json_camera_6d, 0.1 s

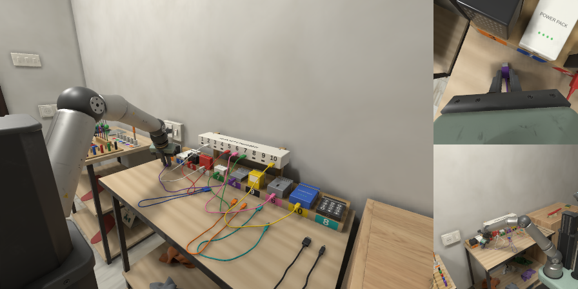R -251 97 992, 5 77 64, 98 7 -17, 16. Base. Camera 423, 2 -95 -31
{"arm": {"position": [-0.251, 0.097, 0.992], "rotation": [0.173, -0.634, 0.753, 0.984, 0.071, -0.166], "gripper": 0.016}, "base": [0.000, 0.000, 0.000]}

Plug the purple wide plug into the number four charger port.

{"arm": {"position": [-0.246, 0.077, 0.975], "rotation": [0.189, -0.633, 0.751, 0.980, 0.077, -0.182], "gripper": 0.000}, "base": [0.000, 0.000, 0.000]}
